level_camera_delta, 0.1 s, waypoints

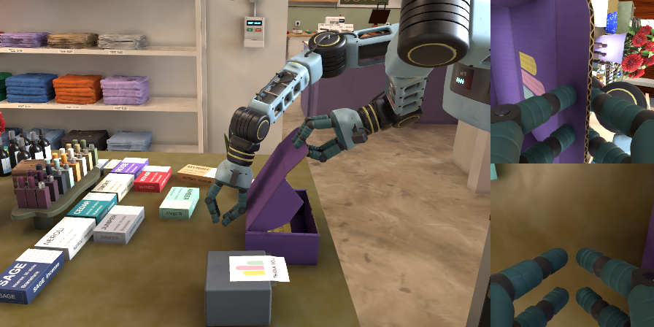R -47 463 903, -28 95 -13, 96 27 -6, 6, tips 18 -11 131, 19 11 131, -19 11 131, -19 -11 131. L 122 285 887, -92 40 1, -40 -92 1, 0, tips 18 10 130, 19 -4 130, -19 -4 130, -19 9 131. Base. Camera 512, 1 35 94, 100 -2 0

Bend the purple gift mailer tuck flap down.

R500500500500500499499t500500500i500500500m500501500r500500500 L519525501500500534501t500478488i500528479m500531478r500465475 B500500500
